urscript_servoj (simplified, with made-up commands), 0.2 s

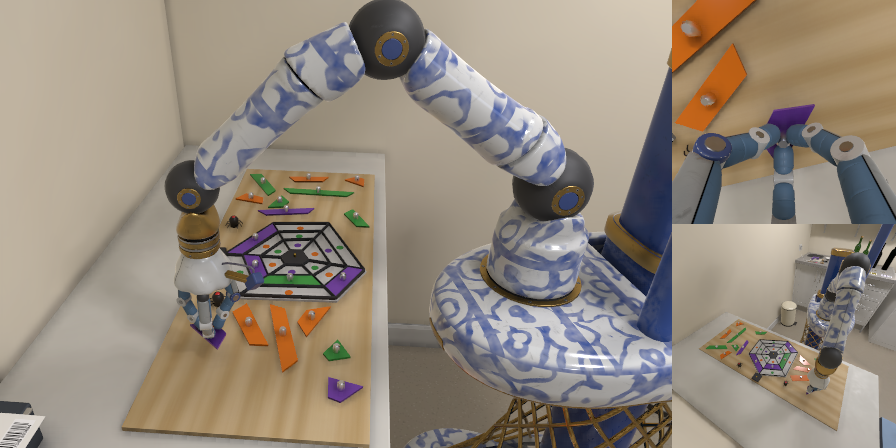R joints 5 45 -1 89 1 46 -34, 582 -50 73, 0 0 -100, 89 46 0, 8, tips 0 -13 146, 9 6 147, -11 6 146. Torso joints 532. Base. Camera 521 655 675, -17 -84 -51, -98 19 2
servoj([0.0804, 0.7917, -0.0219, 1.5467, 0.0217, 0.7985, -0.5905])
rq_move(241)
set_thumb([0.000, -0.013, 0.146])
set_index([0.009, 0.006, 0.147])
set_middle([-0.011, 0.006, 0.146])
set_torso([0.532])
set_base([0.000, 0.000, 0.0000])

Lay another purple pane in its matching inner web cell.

servoj([0.2210, 0.7229, 0.0258, 1.6870, -0.0349, 0.7316, -0.8559])
rq_move(255)
set_thumb([0.000, -0.005, 0.142])
set_index([-0.002, -0.001, 0.140])
set_middle([0.000, 0.000, 0.140])
set_base([0.000, 0.000, 0.0001])
